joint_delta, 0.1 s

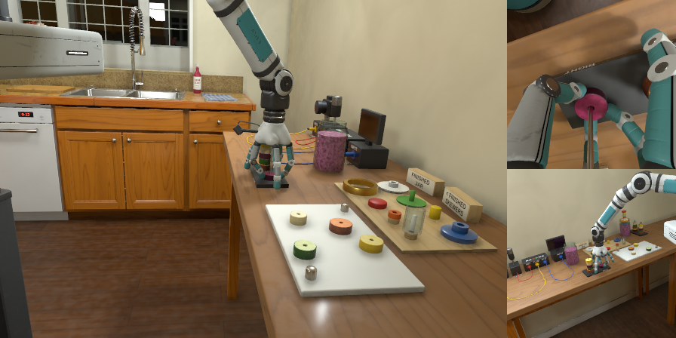R joints -52 72 66 0 42 12, 460 513 27, 0 0 -100, 77 64 0, 34, tips 0 -24 145, 89 -29 145, 14 21 145, -16 20 145, -90 -29 145. Torso joints 888. Camera 624 -451 341, -21 93 -30, 97 23 5

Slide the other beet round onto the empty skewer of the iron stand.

R500503500501499500486t500509496i500500500m495493497r506493497l500500500
